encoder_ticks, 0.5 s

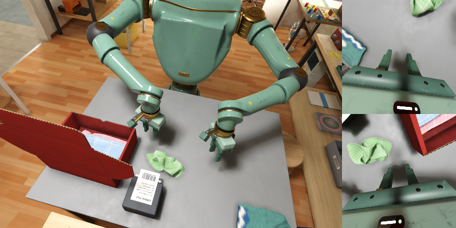R joints 100 15 -110 79 119 -85 106, 536 -66 115, 2 -1 -100, -30 -95 0, 33. L joints 84 38 -86 91 97 -95 19, 570 208 120, 21 3 -98, -87 -45 -20, 39. Torso joints 307. Base. Camera 943 77 784, -61 -10 -79, -23 97 6
3189,2217,800,2948,3400,1083,3248,33,3008,2484,1073,3081,3148,965,2269,39,307,0,0,2048

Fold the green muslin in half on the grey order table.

3174,2168,776,2849,3422,1107,3413,33,3008,2484,1073,3081,3149,965,2269,39,307,0,0,2048
